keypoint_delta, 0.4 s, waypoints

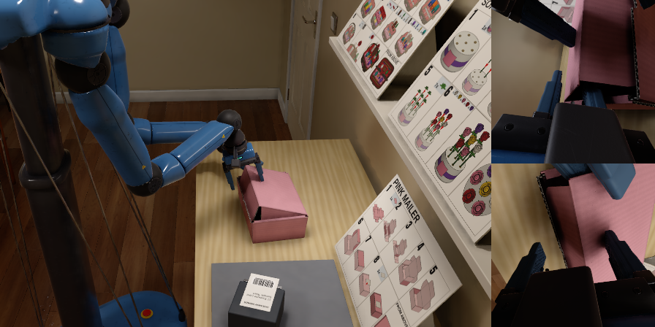R 15 924 1346, 25 97 4, 96 -25 16, 86. L 48 927 1426, 73 27 -63, -36 93 -2, 32. Base. Camera 1049, 1 54 84, 100 -1 0

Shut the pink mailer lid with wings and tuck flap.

R499504500504498500495501499 L494497541501495501498504501 B500500500
